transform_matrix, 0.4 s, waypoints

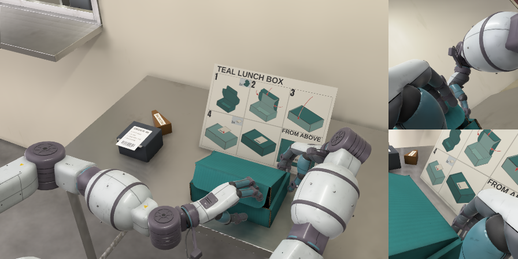R 841 -517 66, -23 34 -91, 84 54 0, 51, tips 21 23 153, 30 96 155, 6 93 154. L 653 -449 110, 62 -46 -63, -51 37 -78, 49, tips 21 -22 153, 30 -93 155, 6 -91 154. Base. Camera -169 -669 1023, 73 33 -61, 38 -93 -5
right matrix: -0.493 0.840 -0.226 0.841 0.767 0.543 0.343 -0.517 0.411 -0.004 -0.912 0.066; gripper: 0.051; thumb: 0.021 0.023 0.153; index: 0.030 0.096 0.155; middle: 0.006 0.093 0.154
left matrix: -0.594 -0.509 0.623 0.653 -0.804 0.372 -0.464 -0.449 0.004 -0.776 -0.630 0.110; gripper: 0.049; thumb: 0.021 -0.022 0.153; index: 0.030 -0.093 0.155; middle: 0.006 -0.091 0.154
base: 0.000 0.000 0.000

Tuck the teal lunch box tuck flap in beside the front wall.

right matrix: -0.499 0.834 -0.235 0.838 0.763 0.551 0.338 -0.518 0.411 -0.010 -0.912 0.064; gripper: 0.036; index: 0.031 0.084 0.153; middle: 0.006 0.092 0.154
left matrix: -0.593 -0.475 0.651 0.670 -0.805 0.340 -0.486 -0.452 0.010 -0.812 -0.584 0.117; gripper: 0.052; thumb: 0.023 -0.023 0.154; middle: 0.005 -0.099 0.156
